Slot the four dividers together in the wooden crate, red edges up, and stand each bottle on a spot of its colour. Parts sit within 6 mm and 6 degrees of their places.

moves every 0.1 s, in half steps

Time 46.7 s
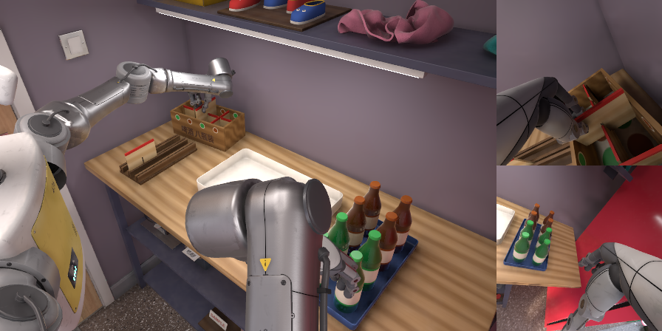C537 R518619330500600500594500535104t509490633i525612635m507613635r489613631e494603241 L447676586494600504585507447000t517459634i525444636m508444635r489454560e408613509

L498550497t501479492
L499534496502500499500t500479492
L498522497t500479492
L497518495t500479492
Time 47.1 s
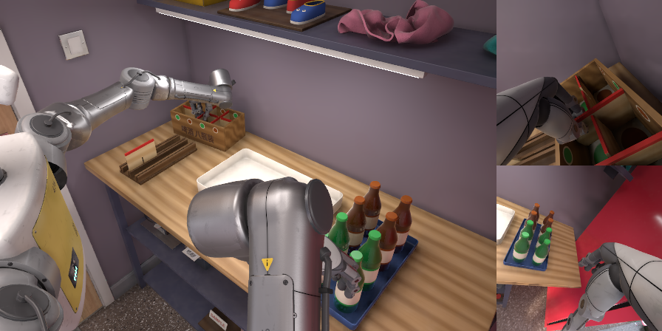C537 R518619330500600500594500535104t509490633i525612635m507613635r489613631e494603241 L447687586495600505585507447000t517459634i525444636m508444635r489454560e409617508

L498508497t500479492
Lt500479492i498511496
Lt500479492
Lt500479492
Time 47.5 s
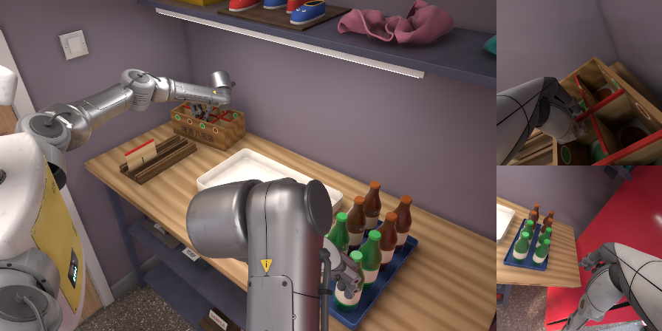C537 R518619330500600500594500535104t509490633i525612635m507613635r489613631e494603242 L447688586495600506585507447000t517459634i526444636m508444635r489454560e409618508

Lt500484495i498508497m499507497
L499502498t500495498i499503499m499502499
L499504498t500500499i500499500m500499500
L499506498t500501500
Li500499500m500499500
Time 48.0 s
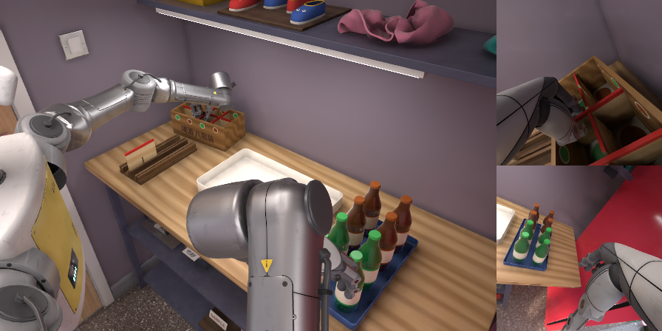C537 R518619330500600500594500535104t509490633i525612635m507613635r489613631e494603242 L447689586495600506585507447002t517461634i526442636m508442635r489454560e410618508

Lt500501500i499499500m500499500
Lt500502500i500497500m500497500
Lt499506500i500491500m500492500r500501503
Lt499507500i500489500m500491500r500501506
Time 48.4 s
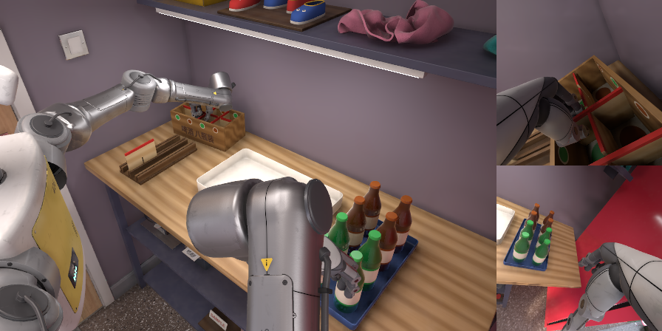C537 R518619330500600500594500535104t509490633i525612635m507613635r489613631e494603242 L447689586495600505585507447008t516463634i526439636m508439635r489454561e410618508

L498498497t499504500i500493500r500501507
L498498497t500501500r500501506
L498484497t500499500i500500499m499499500r500501505
L498460497r500501504
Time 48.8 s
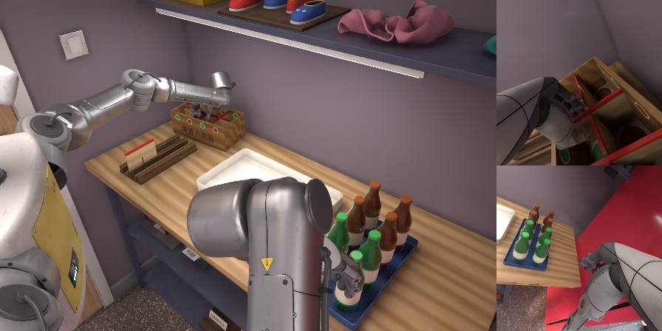C537 R518619330500600500594500535104t509490633i525612635m507613635r489613631e494603241 L447688586495600505585507447019t516467634i526432636m507432635r489456569e409618508

L487440485r500501502
L466434461500502500500
L444444439500504500500e392432523
L427460422499504498500e386432515
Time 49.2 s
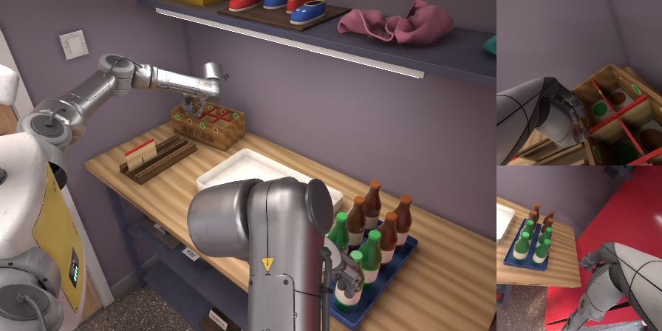C537 R518619330500600500594500535104t509490633i525612635m507613635r489613631e494603241 L440676578495600507584508446018t516467634i526432635m507432635r489457571e394607512

L421476413497504499500e394438505
L419486410496504501500
L421492409496504501500
L419496410496504501500
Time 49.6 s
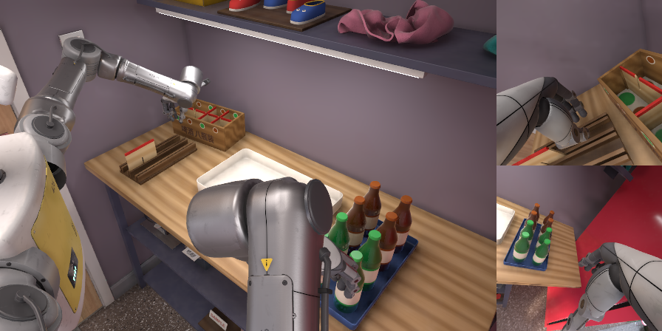C537 R518619330500600500594500535104t509490633i525612635m507613635r489613631e494603242 L424673560496600507582507443018t516467634i526432635m507432635r489457571e372594511

L419498410496504501500
L419500410494504499500
L419502410496504501500
L419506410496504501500
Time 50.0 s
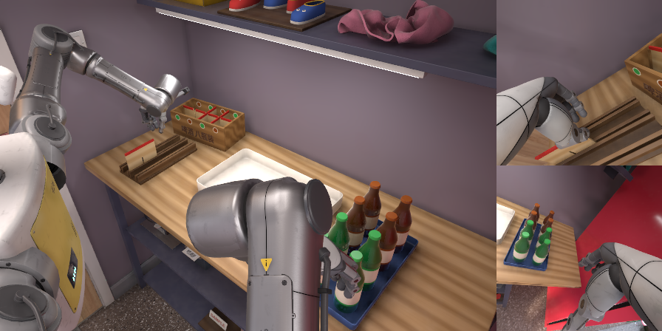C537 R518619330500600500594500535104t509490633i525612635m507613635r489613631e494603242 L410673545497600506580506440018t516467634i526432635m507432635r489457571e356583506

L419508410496504501500
L421510413496504501500
L431510424496504501500
L446508442
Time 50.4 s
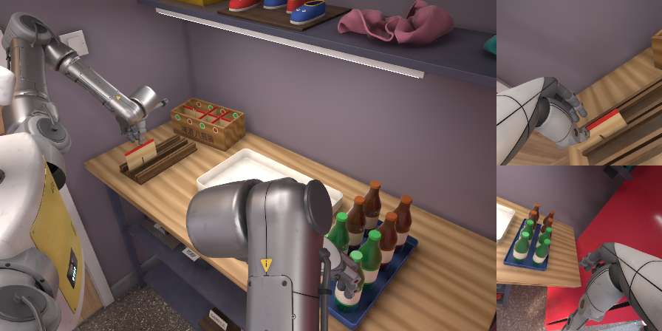C537 R518619330500600500594500535104t509490633i525612635m507613635r489613631e494603242 L393675526497600504578505437018t516467634i526432635m507432635r489457571e346574500

L465506463497502499500
L483502482
hold
hold
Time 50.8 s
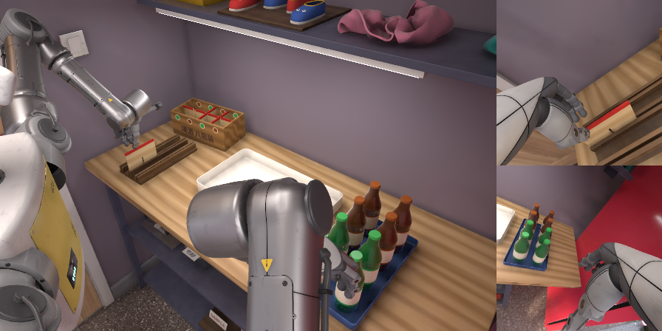C537 R518619330500600500594500535104t509490633i525612635m507613635r489613631e494603242 L390676523497600503577505437018t516467634i526432635m507432635r489457571e344571497

hold
hold
L499522498
L500544500t500498500i500501500m500502500
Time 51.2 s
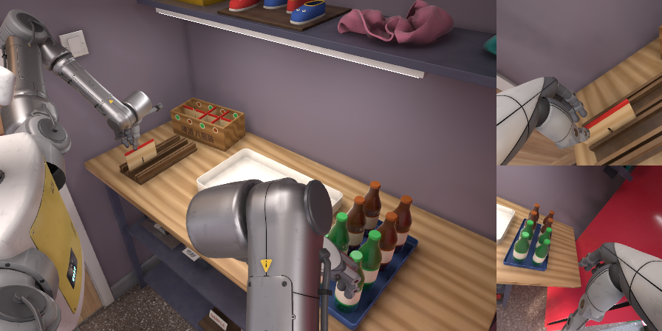C537 R518619330500600500594500535104t509490633i525612635m507613635r489613631e494603242 L390677523497600503577504437018t516467634i526432635m507432635r489457571e344572498

L500554500t501495500i500504500m500505500
L498546501t501495500
L499528498500500500500t501495500i500504500m500505500
Lt501495500i500504500m500505500
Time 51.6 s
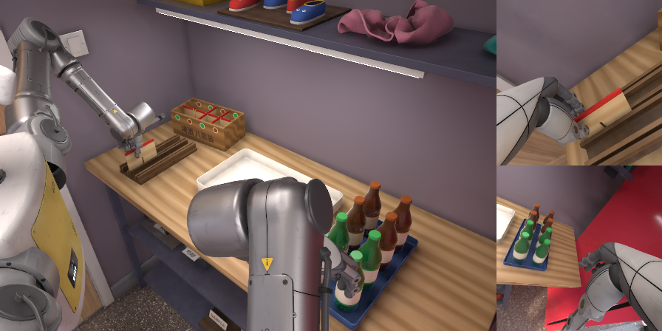C537 R518619330500600500594500535104t509490633i525612635m507613635r489613631e494603242 L391687523496600503577505437007t517461634i526437635m506438635r489457571e348578502

Lt501496500i500504500m500505500
Lt501496500i500504500m500505500
Lt500499500i500505500m500501500
Lt500500499i500505500
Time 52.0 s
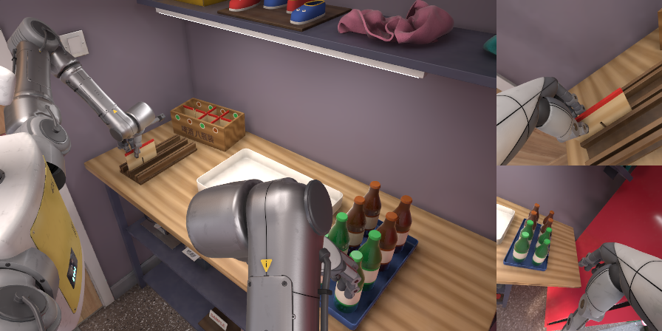C537 R518619330500600500594500535104t509490633i525612635m507613635r489613631e494603242 L391687523496600503577505437002t517459635i526441636m507441636r489457571e348578502

Lt500498499i499500500m500502499
Lt501488496i498503498m500506497r500500499
Lt502480494i498506497m500509496r500500497
Lt503476491i498509496m499511495
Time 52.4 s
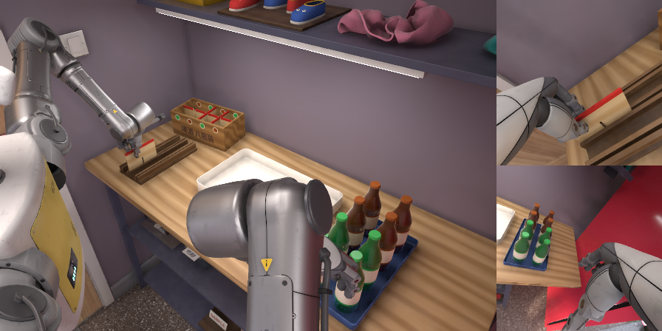C537 R518619330500600500594500535104t509490633i525612635m507613635r489613631e494603242 L391687523496600503577505437000t517457634i525441635m507442635r489457570e348578502

L499494498t502478491i498510496r500500497
L499476498t502479492m499512494r500500497
L499452498t502480492r500500497
L498424497t502480492r500500497
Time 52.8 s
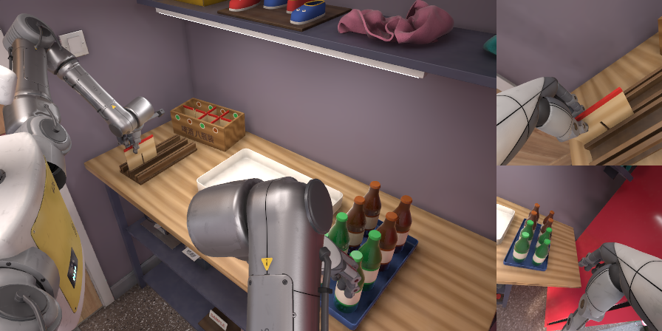C537 R518619330500600500594500535104t509490633i525612635m507613635r489613631e494603242 L391681523497600503577505437000t517457634i525442635m508442636r489456565e347575500

L499404498t502479492r500499497e462458466
L503394508t502479491r500499497
L512398521500498500500t502479491r500499497
L526420545t502479491r500499498
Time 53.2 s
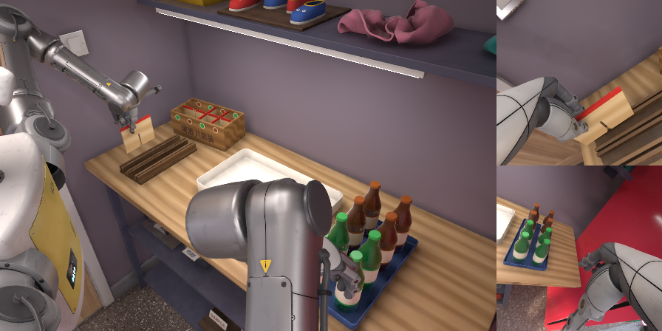C537 R518619330500600500594500535104t509490633i525612635m507613635r489613631e494603242 L392660526497600503578504437000t517456634i526441635m509442636r489455562e339567493

L542444568501496502500t502480492
L550470584501496502500t502480492m497512494r500498499
L553488592503496501500t502480492
L553498592503496501500t502479492
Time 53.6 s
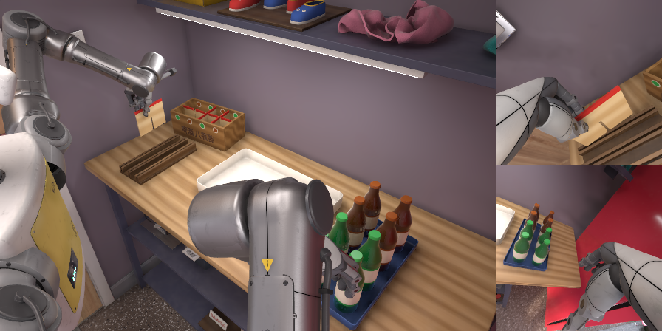C537 R518619330500600500594500535104t509490633i525612635m507613635r489613631e494603242 L403655544496600503580505440000t517457634i525441635m506443635r489453560e345572498

L553500592503496501500t502479492m499511494
L553500592504496499500t502479491
L553500592504496499500t502479491
L555500591504496499500t502479491i498509496
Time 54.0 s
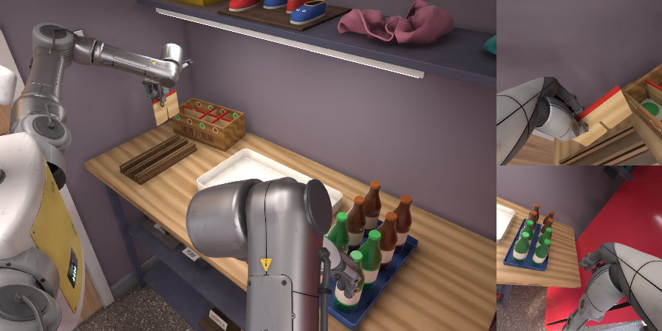C537 R518619330500600500594500535104t509490633i525612635m507613635r489613631e494603242 L414655563495600503582505442000t517457634i525441635m507443635r489453560e358582506

L556502592506496501500t502479491
L553504592506496501500t502479492e593558526
L553504592506496501500t501480492i498510496e599552517
L552502590506496498500t501480492
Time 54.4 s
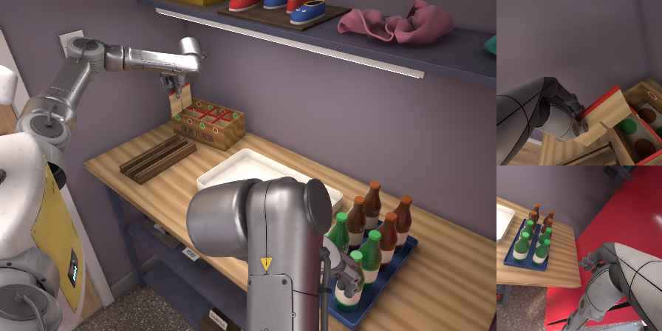C537 R518619330500600500594500535104t509490633i525612635m507613635r489613631e494603242 L425656582495600503583506445000t517457634i525441635m507443635r489453560e376594512

L549504583507496500500t501480492
L540504565t501480492
L529502546506498501500t501480492
L511498524t501480492
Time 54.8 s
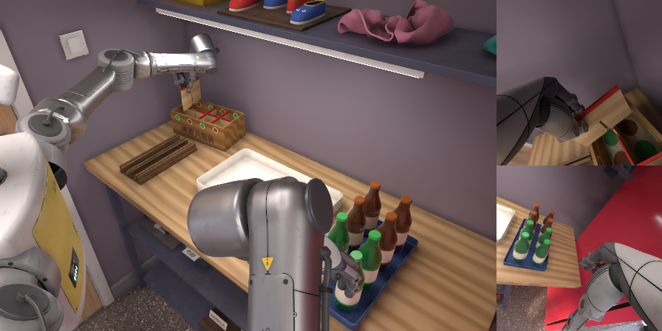C537 R518619331500600500594500535104t509490633i525612635m507613635r489613631e494603242 L433657595495600504585506447000t517457634i526441635m507443635r489453560e396603511

Lt501480492
Lt501480492
Lt501480492
Lt501480492
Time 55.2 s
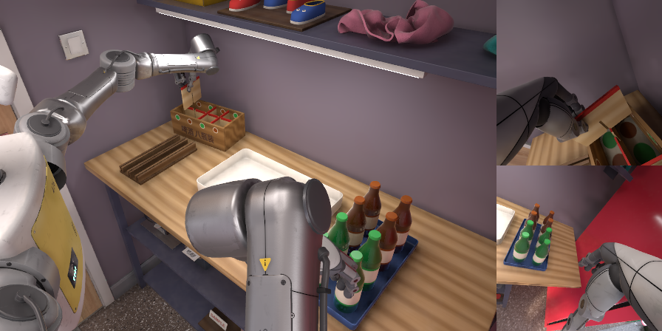C537 R518619330500600500594500535104t509490633i525612635m507613635r489613631e494603241 L433657596495600506585507447000t517457634i526441635m507443635r489453560e398603511

L501498497t501480492
L501498497t501480492
Lt501480492
L498498497502502499500t501480492
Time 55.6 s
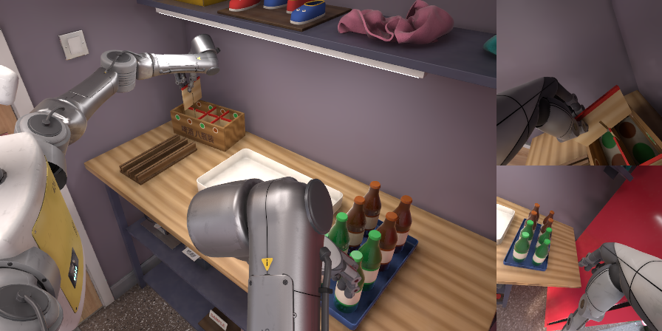C537 R518619330500600500594500535104t509490633i525612635m507613635r489613631e494603242 L433657596495600506585508447000t517457634i526441635m507443635r489453560e398603511

L497502495505508497500t501480492
L495506493508514494500t500480492
L495508493510516493500t500480492
L495510493508514494500t500480492
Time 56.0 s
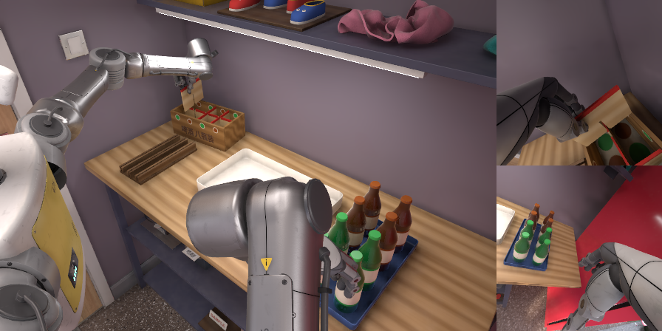C537 R518619330500600500594500535104t509490633i525612635m507613635r489613631e494603242 L433659595498599511580508441000t517457634i526441635m507443635r489453560e390602512

L495514493504510495500t500480492
L498516494t500480492
L495512489t500480492
L493504486t500480492
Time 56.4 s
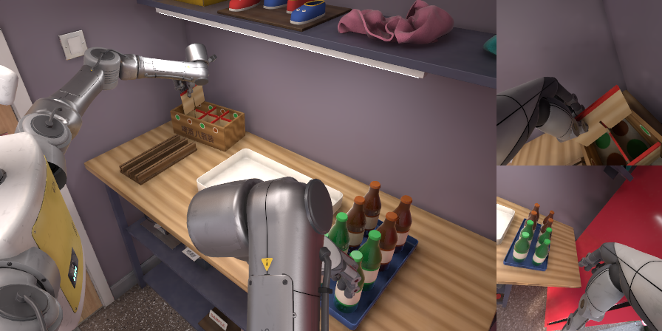C537 R518619330500600500594500535104t509490633i525612635m507613635r489613631e494603242 L433662594501599513578507438000t517457634i526441635m507443635r489453560e385602512

L493500493495500503500t500480492
L499504503488500508500t500480492
L508510509485500510500t500480492
L511514509485500510500t500480492
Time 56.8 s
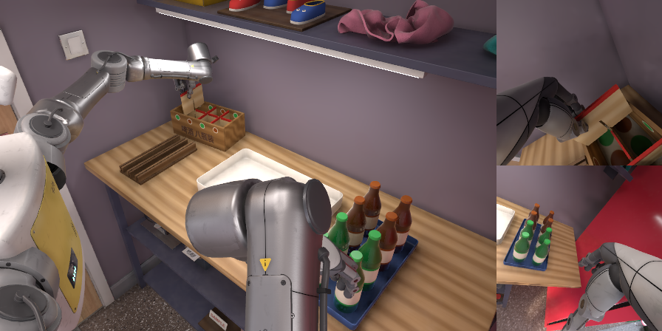C537 R518619330500600500594500535104t509490633i525612635m507613635r489613631e494603242 L433664595496600505577506437000t517457634i526441635m507443635r489453560e390604512

L506524505t500480492
L500534500t500480492
L495546496t499480492
L495556496503500498500t499480492
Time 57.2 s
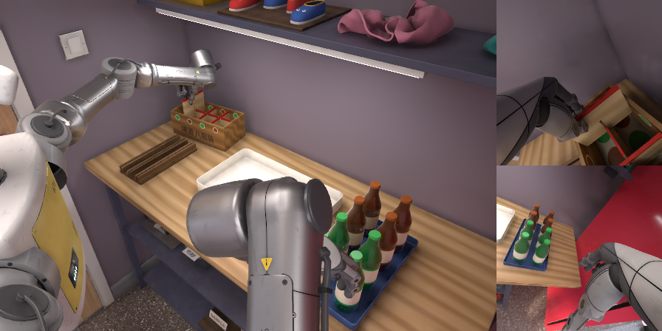C537 R518619330500600500594500535104t509490633i525612635m507613635r489613631e494603242 L433673596494600502577506437000t517457634i526441635m507443635r489453560e396609511

L499564496505500497500t499480492i498509497
L499562496t499480492e513528498
L499548496503500498500t499480492
L498534497t499480492
